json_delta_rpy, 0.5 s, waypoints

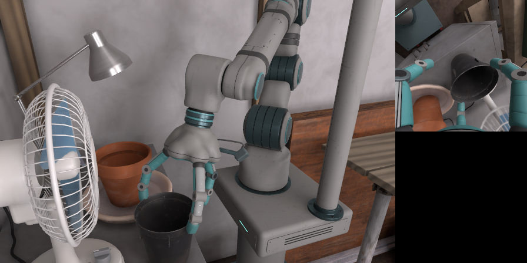R 332 173 110, 28 15 -95, 83 46 32, 147, tips 0 -81 179, 73 42 179, -73 42 179. Camera 457 674 506, -29 -87 -40, -95 32 -1

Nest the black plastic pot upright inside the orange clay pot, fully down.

{"arm": {"position": {"x": 2.9, "y": 1.3, "z": 0.1}, "grip": 0.76, "thumb": {"thumb_x": 0.0, "thumb_y": -1.3, "thumb_z": -0.1}, "index": {"index_x": -6.7, "index_y": -3.7, "index_z": -0.2}, "middle": {"middle_x": 5.8, "middle_y": -3.2, "middle_z": -0.1}}}
